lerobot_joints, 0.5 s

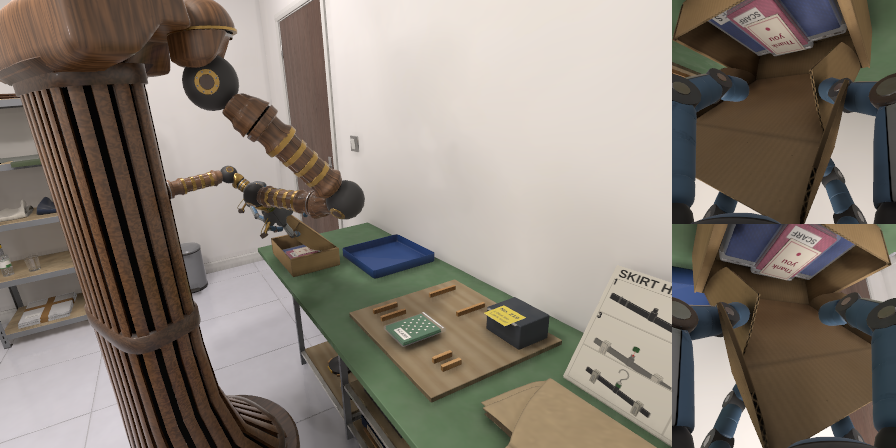R joints 42 45 -124 120 -15 -79 47, 551 64 223, 76 23 -61, 32 68 66, 100, tips 0 -59 179, 60 0 179, 0 60 179, -60 0 179. L joints 88 39 -96 99 84 -64 -98, 637 246 223, 32 -73 -61, 32 69 -65, 100, tips 0 60 179, 60 0 179, 0 -60 179, -60 0 179. Torso joints 538. Base. Camera -478 -1098 710, 71 63 -32, 64 -76 -8
{"right_j1.pos": 41.8, "right_j2.pos": 45.4, "right_j3.pos": -123.9, "right_j4.pos": 120.4, "right_j5.pos": -15.3, "right_j6.pos": -79.0, "right_j7.pos": 46.5, "right_grip.pos": 51, "right_thumb_x.pos": 0.0, "right_thumb_y.pos": -59.4, "right_thumb_z.pos": 179.0, "right_index_x.pos": 59.7, "right_index_y.pos": -0.1, "right_index_z.pos": 178.8, "right_middle_x.pos": -0.1, "right_middle_y.pos": 60.0, "right_middle_z.pos": 178.7, "right_ring_x.pos": -60.1, "right_ring_y.pos": -0.3, "right_ring_z.pos": 178.7, "left_j1.pos": 87.7, "left_j2.pos": 39.0, "left_j3.pos": -96.2, "left_j4.pos": 99.2, "left_j5.pos": 83.8, "left_j6.pos": -63.6, "left_j7.pos": -97.7, "left_grip.pos": 51, "left_thumb_x.pos": 0.0, "left_thumb_y.pos": 59.6, "left_thumb_z.pos": 179.4, "left_index_x.pos": 59.9, "left_index_y.pos": 0.1, "left_index_z.pos": 178.8, "left_middle_x.pos": -0.2, "left_middle_y.pos": -59.7, "left_middle_z.pos": 178.8, "left_ring_x.pos": -59.5, "left_ring_y.pos": 0.0, "left_ring_z.pos": 178.8, "t1.pos": 538.5, "forward.pos": 0.0, "left.pos": 0.0, "turn_left.pos": 0.0}

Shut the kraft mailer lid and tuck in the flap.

{"right_j1.pos": 40.1, "right_j2.pos": 44.1, "right_j3.pos": -129.9, "right_j4.pos": 116.2, "right_j5.pos": -24.6, "right_j6.pos": -78.3, "right_j7.pos": 48.9, "right_grip.pos": 50, "right_thumb_x.pos": 0.0, "right_thumb_y.pos": -58.1, "right_thumb_z.pos": 178.6, "right_index_x.pos": 59.8, "right_index_y.pos": 0.5, "right_index_z.pos": 178.7, "right_middle_x.pos": 0.1, "right_middle_y.pos": 60.2, "right_middle_z.pos": 178.7, "right_ring_x.pos": -60.2, "right_ring_y.pos": -0.3, "right_ring_z.pos": 178.7, "left_j1.pos": 92.7, "left_j2.pos": 36.2, "left_j3.pos": -99.3, "left_j4.pos": 94.8, "left_j5.pos": 89.1, "left_j6.pos": -63.6, "left_j7.pos": -112.7, "left_grip.pos": 50, "left_thumb_x.pos": 0.0, "left_thumb_y.pos": 58.5, "left_thumb_z.pos": 178.4, "left_index_x.pos": 60.0, "left_index_y.pos": 0.2, "left_index_z.pos": 178.8, "left_middle_x.pos": 0.0, "left_middle_y.pos": -60.1, "left_middle_z.pos": 179.2, "left_ring_x.pos": -60.1, "left_ring_y.pos": 0.0, "left_ring_z.pos": 179.2, "t1.pos": 539.4, "forward.pos": -0.1, "left.pos": 0.2, "turn_left.pos": 0.0}
